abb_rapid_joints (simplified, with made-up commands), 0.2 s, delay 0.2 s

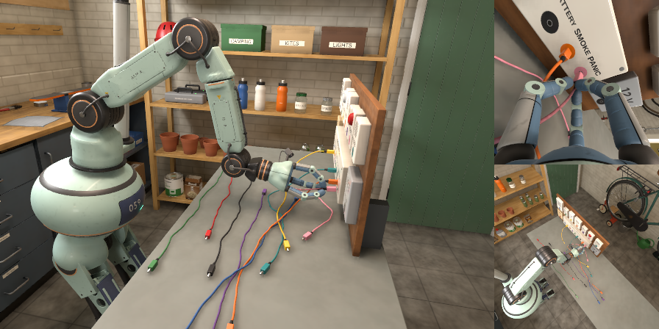R joints -2 44 117 3 -67 59, 653 8 89, 98 -1 -19, 8 -87 49, 9, tips 0 -15 145, 6 3 143, -14 8 145. Torso joints 291. Base. Camera 621 -855 477, -19 91 -36, 98 22 3
MoveAbsJ [-1.5,44.0,116.5,2.5,-66.7,59.0], v10, fine, tool0;
g_MoveTo 8.7;
Set_thumb [0.0,-14.9,145.0];
Set_index [6.0,2.8,143.0];
Set_middle [-13.5,7.8,145.2];
Set_torso [291.2];
Set_base [0.0,0.0,0.0];

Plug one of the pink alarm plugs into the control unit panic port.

MoveAbsJ [-1.5,44.6,116.6,2.3,-68.5,59.0], v20, fine, tool0;
g_MoveTo 7.4;
Set_thumb [0.0,-14.7,145.0];
Set_index [4.8,2.2,142.7];
Set_middle [-13.3,7.6,145.2];
